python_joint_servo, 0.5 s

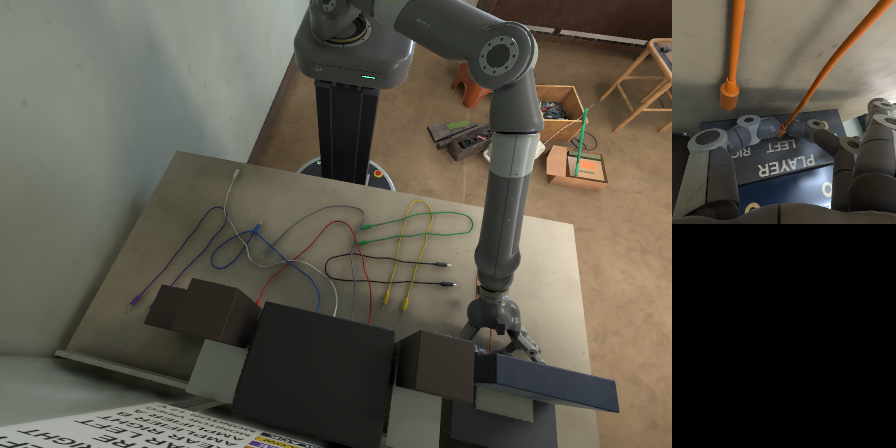R joints -64 85 -33 67 -8 -5 -14, 698 524 22, 66 26 -70, -17 96 20, 5, tips 0 -17 157, 30 113 167, 0 12 158, -30 110 169. Torso joints 898. Base. Camera 817 158 863, -42 -10 -90, -22 98 0
arm.servo_j([-1.115, 1.478, -0.580, 1.168, -0.140, -0.089, -0.242])
arm.gripper.move(0.005)
arm.move_thumb(0.000, -0.017, 0.157)
arm.move_index(0.030, 0.113, 0.167)
arm.move_middle(0.000, 0.012, 0.158)
arm.move_ring(-0.030, 0.110, 0.169)
torso.move(0.898)
base.move(0.000, 0.000, 0.000)

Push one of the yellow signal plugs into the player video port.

arm.servo_j([-1.154, 1.435, -0.591, 1.242, -0.127, -0.109, -0.235])
arm.gripper.move(0.023)
arm.move_thumb(0.000, -0.024, 0.158)
arm.move_index(0.030, 0.125, 0.157)
arm.move_middle(0.000, 0.022, 0.160)
arm.move_ring(-0.030, 0.125, 0.157)
base.move(0.000, 0.000, -0.002)
